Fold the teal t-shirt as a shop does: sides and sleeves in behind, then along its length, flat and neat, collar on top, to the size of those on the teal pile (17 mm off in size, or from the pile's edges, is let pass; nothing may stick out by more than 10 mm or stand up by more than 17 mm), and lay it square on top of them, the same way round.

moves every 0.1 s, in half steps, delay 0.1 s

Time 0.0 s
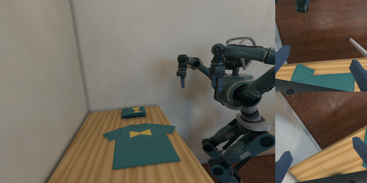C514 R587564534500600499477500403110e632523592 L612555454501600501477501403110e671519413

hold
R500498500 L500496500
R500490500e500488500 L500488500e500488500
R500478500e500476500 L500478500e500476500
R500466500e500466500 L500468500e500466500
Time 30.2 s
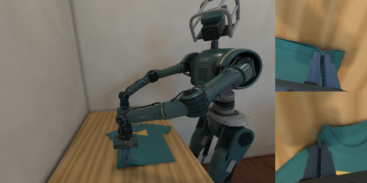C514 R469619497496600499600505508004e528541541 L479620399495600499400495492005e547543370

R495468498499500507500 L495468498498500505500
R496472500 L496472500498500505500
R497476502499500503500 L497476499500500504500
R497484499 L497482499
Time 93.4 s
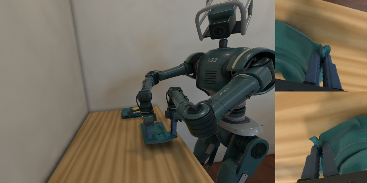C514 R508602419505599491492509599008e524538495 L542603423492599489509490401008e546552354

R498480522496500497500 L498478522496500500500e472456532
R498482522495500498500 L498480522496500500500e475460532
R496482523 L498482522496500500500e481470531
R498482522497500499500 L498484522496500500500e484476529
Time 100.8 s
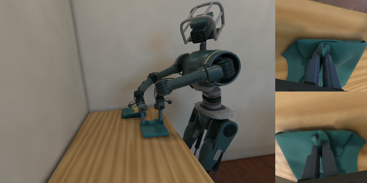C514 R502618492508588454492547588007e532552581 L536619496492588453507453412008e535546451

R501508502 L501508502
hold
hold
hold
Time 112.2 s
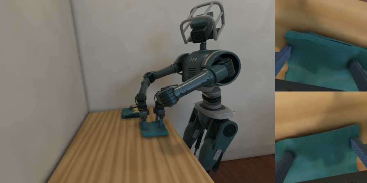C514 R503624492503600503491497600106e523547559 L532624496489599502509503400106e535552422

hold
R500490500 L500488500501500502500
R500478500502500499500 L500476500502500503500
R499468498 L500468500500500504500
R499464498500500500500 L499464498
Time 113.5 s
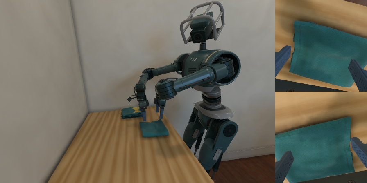C514 R503605488504600502491499600106e520538559 L533605492488599500509501400106e533541418

R499468478 L511466478
R498470476498500501500 L509470479
R499474478 L507474480
R499480482 L507480484498500501500
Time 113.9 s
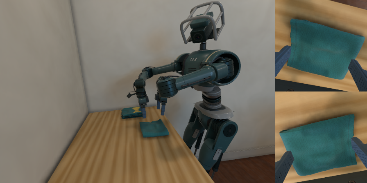C514 R503597483504600501491499600106e519535555 L535597488488599500509501400106e533537413

R499488489 L504490491
R501496497 L503498496
hold
L500500500
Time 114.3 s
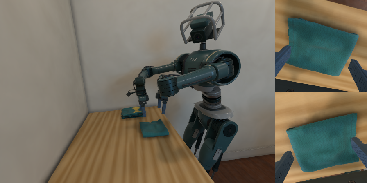C514 R503594481504600501491499600106e519533553 L536594486487599500509501400106e533535412

R500500500500500500497 L500500500500500500497
R500496496 L501496497
R501492493502500499495 L501492493502500499495
R500496488503500501500 L499494487
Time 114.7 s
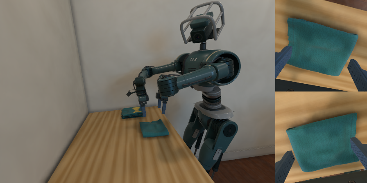C514 R503594480504600501491499600103e519533553 L536594485487599500509501400103e533535411

R501502481503500501491 L501502481504500500491
R501508477505500502500e499492469 L503508476505500502500
R503514473505500502489e499496462 L504514470505500502489
R503518469505500502500 L505520468506502499500
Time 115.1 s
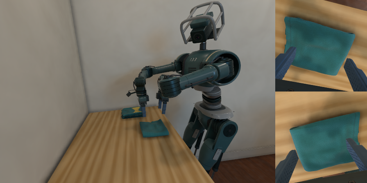C514 R503594477503600504491497600088e518532548 L537594482487599502509503400088e535536406

R502524467508502502487 L504526466506502499487
R501528465506502503500 L503530464507500501500
R503532464506500503487 L504532461507500501487
R504534466506500503500 L504536461507500501500
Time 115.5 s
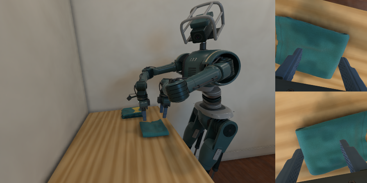C514 R504599470502600509492491599067e519534538 L537599474487599508508509401067e540538396

R504536466505500502490 L503538464505502502490
R502538467505500502500 L504540466504502500500
R502538471505500502494 L503538469504500500493
R503534476505500502500 L503536473504500500500e527508471
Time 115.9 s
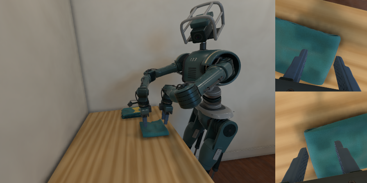C514 R504607462501599514492486599049e522538526 L538607467487598513507514401049e548542386

R502532478504500503500 L502534478504500500500e522506478
R501528486504500503497 L503530485503500501500
R500524491 L501524490
R500514496 L502514495
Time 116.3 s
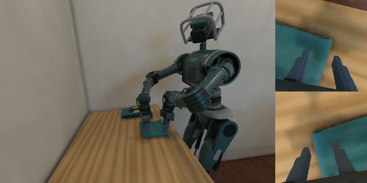C514 R505614458499598517493483598040e526542518 L539614462487598516507517402042e553544381

hold
hold
hold
R500504500 L498502501
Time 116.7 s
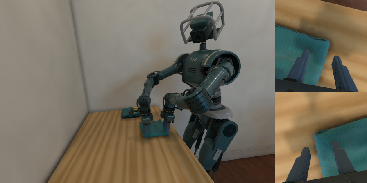C514 R505616457499598518493482598040e527543517 L539616461487598516507517402042e554545380

R500508500 L498508501
R500514500 L501514502
R501520502 L501520502
R501524502 L500522500503500501500
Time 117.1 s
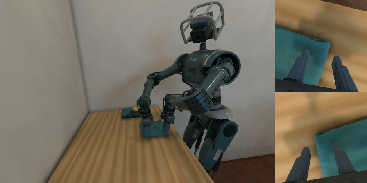C514 R505618457499598518493482598040e527544517 L539618462487598516507517402042e554546381

R501524502 L500524500
R502522499498500501500 L500524500
R502520499 L501522502500502500500
R500516500 L501516502
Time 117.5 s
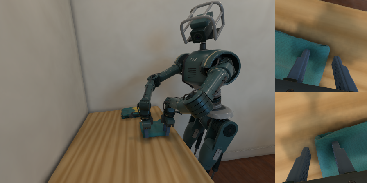C514 R505623458499599517493483598040e528547516 L539623462487598517507518402042e555548381

R500510500 L500510500
hold
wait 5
R500502500 L500502500
R500504500500502500500 L502504499498498501500
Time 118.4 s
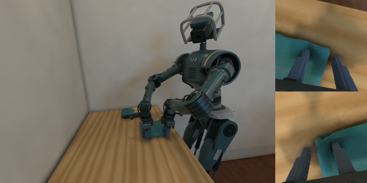C514 R505625458499599517493483598040e529548516 L539625462487598517506518402042e555550381

R501504502 L502504499
R501504502 L500504500
R500504500 L500504500
R500504500
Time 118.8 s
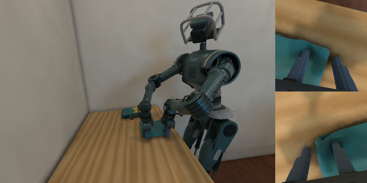C514 R505625458499599517494483598040e529548516 L539626462486598516507517402042e555550382

R500504500502500499496 L500504500500500500494
R499504503504500500500 L499504503503500498500
R498504505507500501492 L500504504506500499489
R498504505507500501500 L499504507507500501500
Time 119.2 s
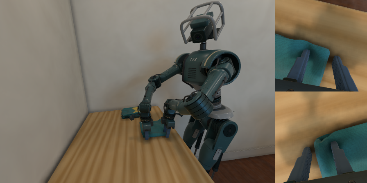C514 R505626458499598519494481598036e530549515 L539626462487598517507518402042e556550381

R498502505507500501495 L499504507510500501484
R499504507509500500500 L498504505510500501500
R498502505509500500495 L498502505510500501495
R498504508510500501500 L498502508509500500500
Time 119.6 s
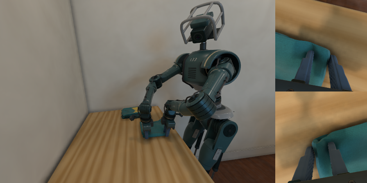C514 R505626459499597525494475597026e531549512 L539626463486596523507524403028e558550380

R497504506508500502495 L498502505509500500494
R498504508507500501500 L498502505510500501500
R498502508507500501491 L498502505507500501491
R498502508507500501491 L498502505505500502491
